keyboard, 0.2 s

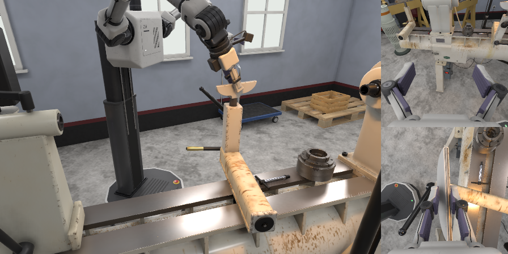R 145 206 772, 43 86 27, 41 8 -91, 19. L 265 152 1473, 47 26 -84, -88 11 -46, 96. Camera 1382, 0 41 91, 100 1 0

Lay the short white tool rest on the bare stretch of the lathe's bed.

R> r11 x18
